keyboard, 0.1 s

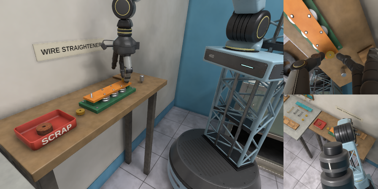R -70 233 678, -1 100 4, -34 -4 94, 36, tips 0 -31 176, 30 118 163, 0 28 178, -30 123 158. Camera 307, 2 43 90, 100 -4 0

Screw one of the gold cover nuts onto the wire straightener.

> q11 x1 index 0 0 1 ring 0 1 -1
